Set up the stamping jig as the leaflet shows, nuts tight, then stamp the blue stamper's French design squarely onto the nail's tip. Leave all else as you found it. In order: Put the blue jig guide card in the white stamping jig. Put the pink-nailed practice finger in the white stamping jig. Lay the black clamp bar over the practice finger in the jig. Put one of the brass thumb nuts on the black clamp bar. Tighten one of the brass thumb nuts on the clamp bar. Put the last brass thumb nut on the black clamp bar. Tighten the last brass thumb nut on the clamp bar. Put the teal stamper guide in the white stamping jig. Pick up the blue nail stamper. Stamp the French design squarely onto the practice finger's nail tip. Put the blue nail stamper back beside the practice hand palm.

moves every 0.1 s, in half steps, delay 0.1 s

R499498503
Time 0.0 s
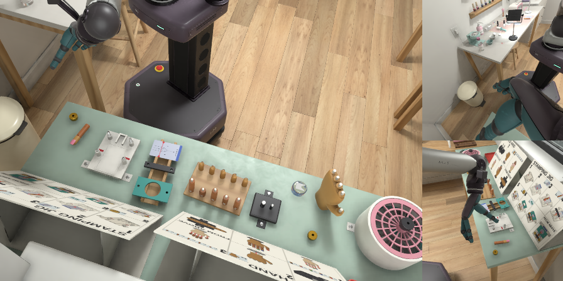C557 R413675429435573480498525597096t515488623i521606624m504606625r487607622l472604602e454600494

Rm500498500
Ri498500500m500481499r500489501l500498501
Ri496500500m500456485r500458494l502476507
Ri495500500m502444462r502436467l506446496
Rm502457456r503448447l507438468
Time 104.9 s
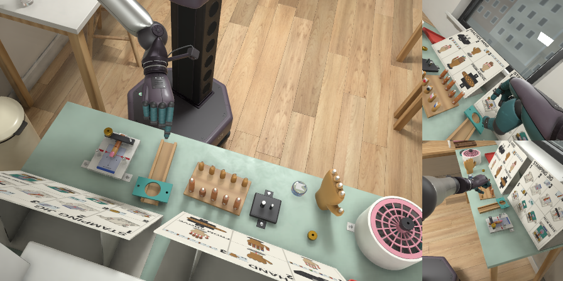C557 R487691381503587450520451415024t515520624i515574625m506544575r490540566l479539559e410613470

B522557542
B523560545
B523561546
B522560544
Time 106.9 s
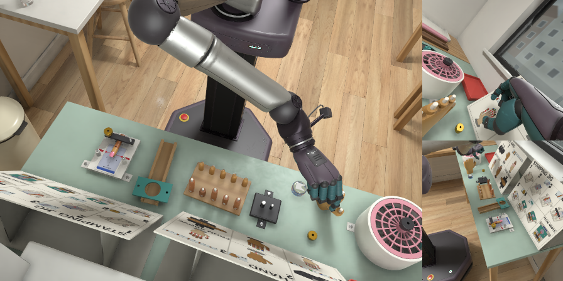C557 R579691337518587454546451426024t515520624i515574625m506544575r490540566l479539559e481613395

R506502484519508507500
R507508478526512509500
R509514477531516510500
R509522474537518511500
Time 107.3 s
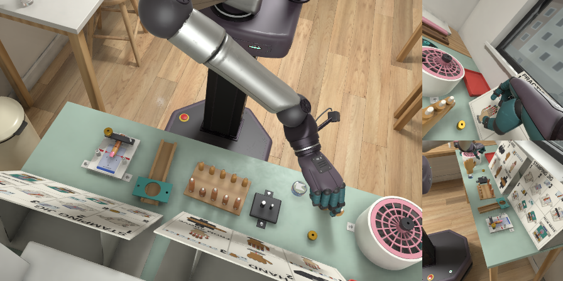C557 R580693335513592463544461419024t515520624i515574625m506544575r490540566l479539559e486607393

R509530474538518510500e585450483
R508540473540518509500e587464482
R508558473540518509500e585488476
R509576474536518507500
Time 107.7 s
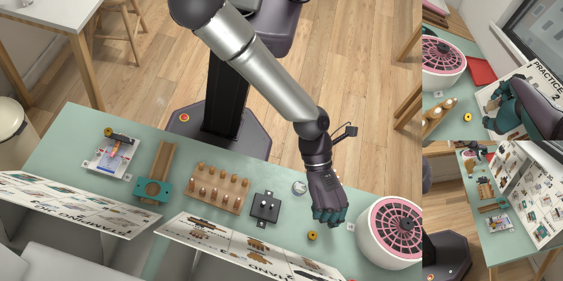C557 R581699331504598483537483409024t515520624i515574625m506544575r490540566l479539559e500599390

R508590480528514505500
R504592488519510504500
R501576494
R499556498
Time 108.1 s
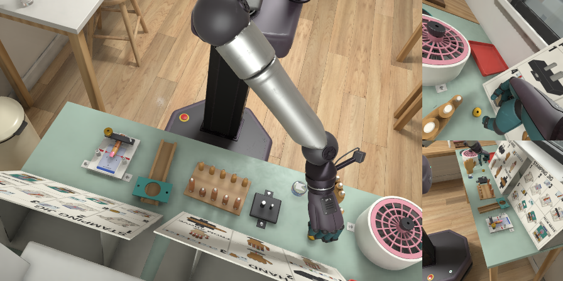C557 R582714328500600499530499405024t515520624i515574625m506544575r490540566l479539559e511603385

R498532501
hold
R499504503
R499500503500500500500
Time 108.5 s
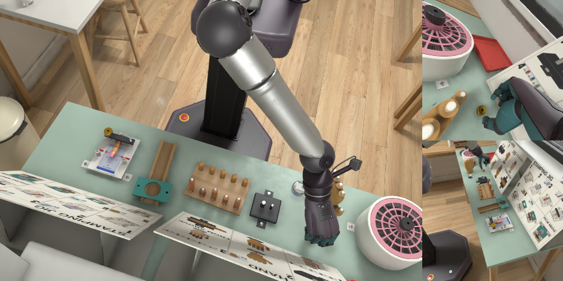C557 R582719328500600500530500405024t515520624i515574625m506544575r490540566l479539559e513608383

hold
hold
hold
R501508504t500501500i500499500
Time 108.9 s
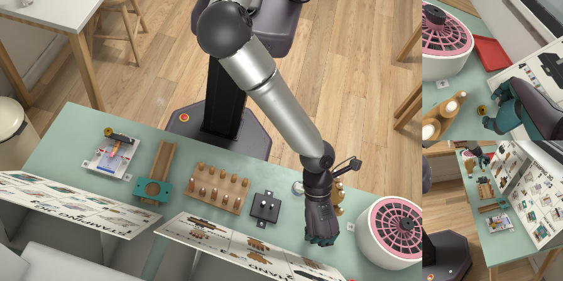C557 R582720328500600500530500405024t515520624i515574625m506544575r490540566l479539559e513608383

R503520508t500503500i500498500
R502532511t500501500e502534492
R501536509t500501500e499540491
R502532506
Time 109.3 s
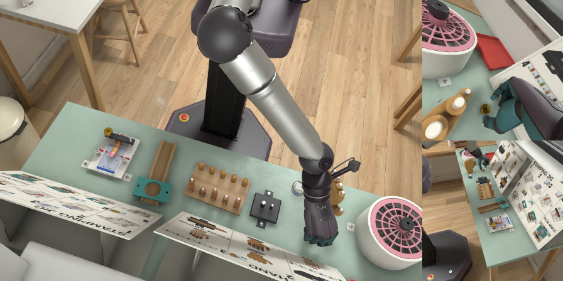C557 R583723329500600500530500405022t515521624i515573625m506544575r490540566l479539559e513611383

R501526504
hold
hold
R498500501
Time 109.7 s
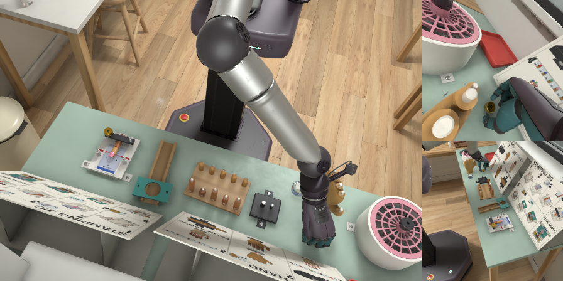C557 R583727329500600500530500405022t515521624i515573625m506543575r490540566l479539559e513615382

Rt500506500i500494500
Rt500512500i500488500
Rt500512500i500487500
Rt500504500i500495500
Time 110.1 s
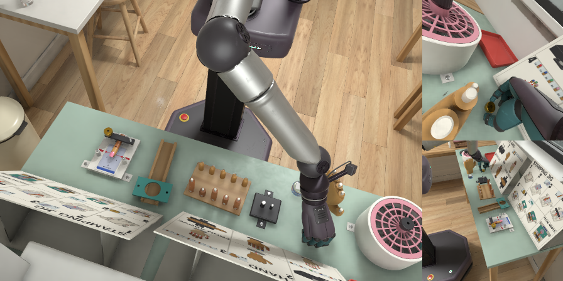C557 R583728329500600500530500405012t515528625i515566626m506543575r490540566l479539559e513616382

Rt501504498i501495498m500500499r500501499
Rt501508497i502491496m500500497r500500497l501500498
Rt501511496i502489496
Ri501490497m500500497r500500497l501501497
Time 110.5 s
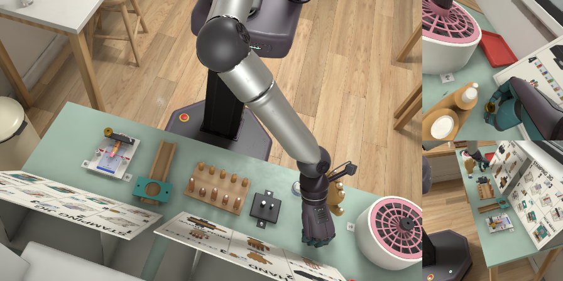C557 R583728329500600500530500405010t515529624i516564625m506544573r490540564l479539558e513616382

Rt501512497i501490497m500500497r500500497l501500497
Rm500500497
Rm500500497r500500497l500500498
hold
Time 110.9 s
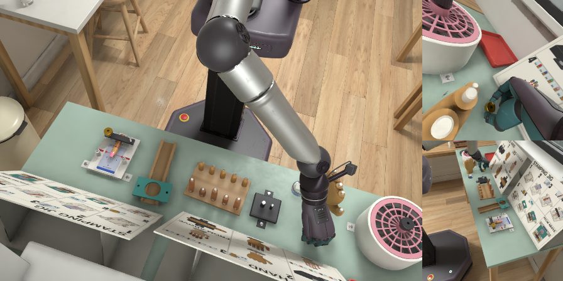C557 R583728329500600500530500405010t515529624i515564625m506544569r491540561l480539555e513616382

Ri502489497m500500497r500500497l500500498
R499496503
R499490503m500500497r499501498l500501498
R499480503
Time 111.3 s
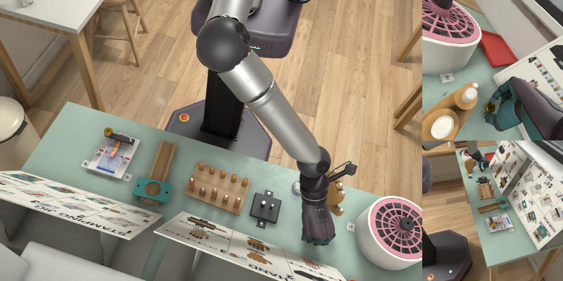C557 R583728329500600500530500405010t515530624i516564625m506544566r491540558l479539553e513616382

R498470501i501489497m500500497
R492454506m500501498r500501499l500501499
R481436511
R458422524500502500500e461430529
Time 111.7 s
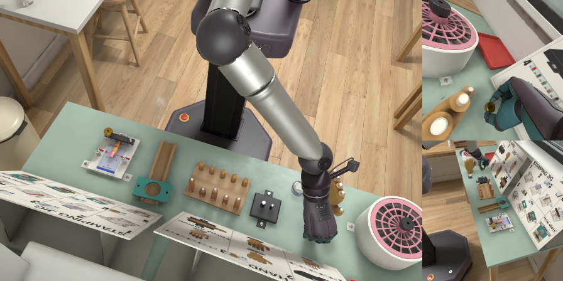C557 R582722329500600500530500405010t515530624i515564625m506544563r490541557l478541552e513612382

R428420539499506498500r500502499l500501499e436426541
R402430555494510499500e411434551
R386444563491514497500e390452558
R377456569482516495500e378476563
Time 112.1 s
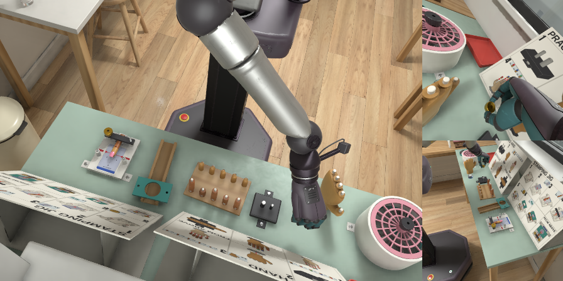C557 R571710335501600498526498404010t515530624i515564625m506545563r490543556l478542551e503600388

R374466571475518495500e366500569
R375472568467520494500e364524573
R375476558461522493500e364544578
R375480536459522494500e375554580
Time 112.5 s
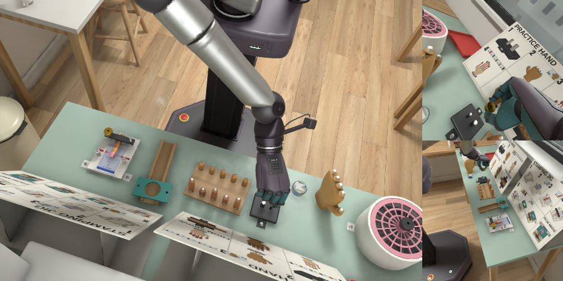C557 R550705345502599483516483403010t515530624i515564625m506545563r490543556l478542551e482598399

R373484509459522496500e390558580
R368488491463522499500
R363494484470522501500
R360496493478522503500
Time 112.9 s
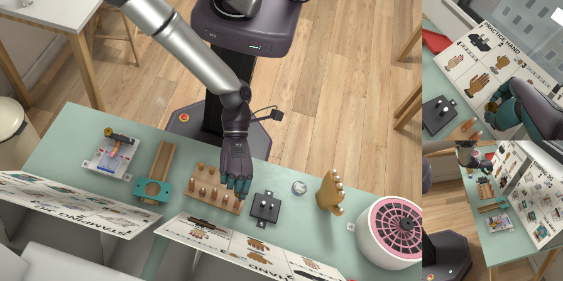C557 R529702346501592462503462408010t515530624i515564625m506545563r490543556l478542551e463607412

R360496508489522505500e448498584
R363498525501522504500
R364498542509522503500
R370498557518522502500
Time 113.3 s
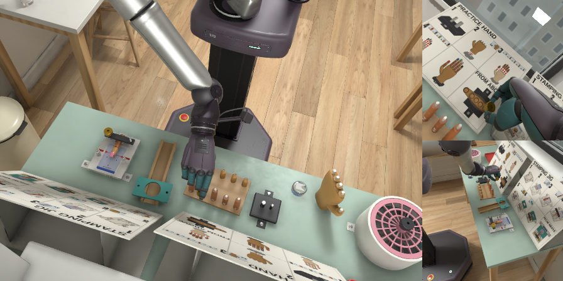C557 R505702347494590457493457410010t515530624i515564625m506545563r490543556l478542551e454607426

R379500570524520500500e494426584
R387502584531520496500e504420584
R395504595533520492500e515416579
R405506603535520491500e526414570
